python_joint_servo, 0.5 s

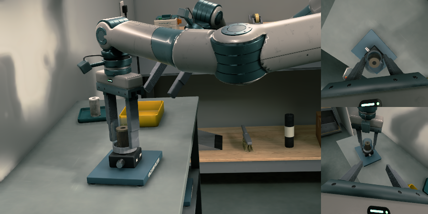R joints 46 31 -35 124 -131 87 20, 647 -100 162, 57 46 -68, 62 -78 -1, 90. L joints 82 10 -78 60 -102 95 -93, 747 50 83, 0 0 -100, 62 -79 0, 69. Torso joints 706. Camera 675 1282 520, -2 -96 -28, -100 4 -7
right.servo_j([0.802, 0.547, -0.605, 2.160, -2.290, 1.511, 0.357])
right.gripper.move(0.090)
left.servo_j([1.439, 0.170, -1.366, 1.040, -1.785, 1.658, -1.628])
left.gripper.move(0.069)
torso.move(0.706)

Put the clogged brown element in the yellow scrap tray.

left.servo_j([1.439, 0.169, -1.366, 1.037, -1.784, 1.660, -1.618])
left.gripper.move(0.047)
